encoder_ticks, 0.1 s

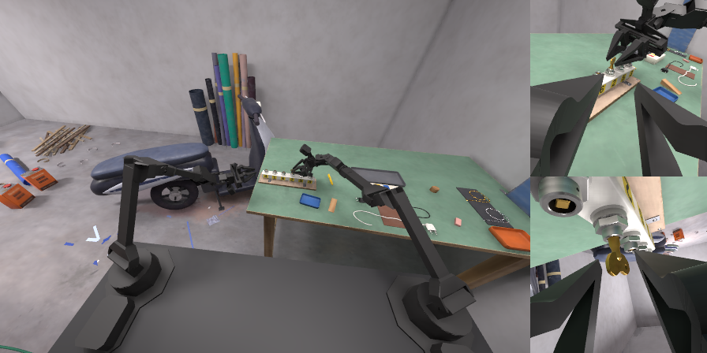R joints 25 61 36 49 51 -69, 644 -60 896, 25 77 -59, -95 30 -2, 28. L joints 20 33 105 127 58 33, 540 143 947, 45 -89 -6, -89 -45 0, 26. Camera -124 10 1514, 74 8 -66, 11 -99 0
2337,2746,2453,2603,2633,1267,28,2281,2420,3241,3488,2705,2419,26

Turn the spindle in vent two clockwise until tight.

2329,2746,2468,2661,2632,1215,28,2281,2420,3241,3488,2705,2419,26
